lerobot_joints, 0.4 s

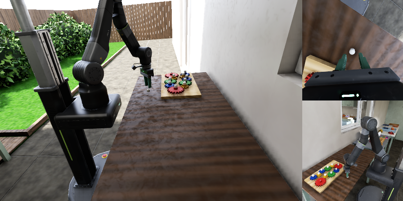R joints -55 41 109 -1 30 23, 336 274 48, 1 0 -100, -53 85 -1, 38. Torso joints 462. Base. Camera 441 -816 490, -8 89 -46, 100 4 -8
{"j1.pos": -54.6, "j2.pos": 40.6, "j3.pos": 109.0, "j4.pos": -0.7, "j5.pos": 30.3, "j6.pos": 22.9, "grip.pos": 35, "t1.pos": 462.1, "forward.pos": 0.0, "left.pos": 0.0, "turn_left.pos": 0.0}

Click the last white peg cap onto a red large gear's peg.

{"j1.pos": -54.6, "j2.pos": 45.4, "j3.pos": 109.9, "j4.pos": -0.8, "j5.pos": 24.7, "j6.pos": 23.1, "grip.pos": 35, "t1.pos": 462.1, "forward.pos": -0.1, "left.pos": 0.1, "turn_left.pos": 0.0}
